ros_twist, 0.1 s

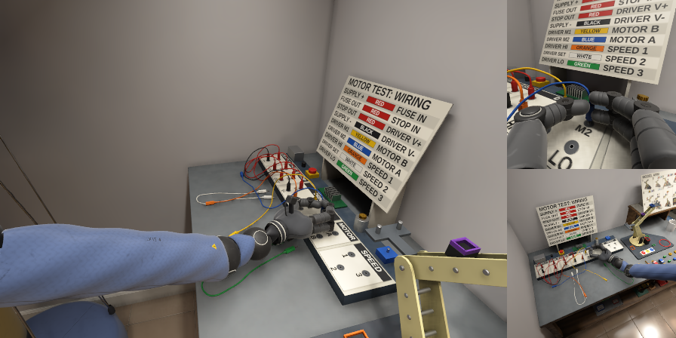R 981 -330 72, 96 28 -4, 29 -96 4, 0, tips 0 -14 159, 15 5 161, -15 11 162. Base. Camera 543 -840 538, 34 81 -47, 92 -39 0

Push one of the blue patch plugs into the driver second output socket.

twist: {linear: {x: -0.001, y: 0.000, z: -0.016}, angular: {x: 0.00, y: 0.00, z: 0.00}}
gripper: {position: 0.000}
thumb: {thumb_x: 0.000, thumb_y: 0.000, thumb_z: 0.000}
index: {index_x: 0.000, index_y: 0.000, index_z: 0.000}
middle: {middle_x: 0.000, middle_y: 0.000, middle_z: 0.000}
cmd_vel: {linear: {x: 0.000, y: 0.000}, angular: {z: 0.00}}
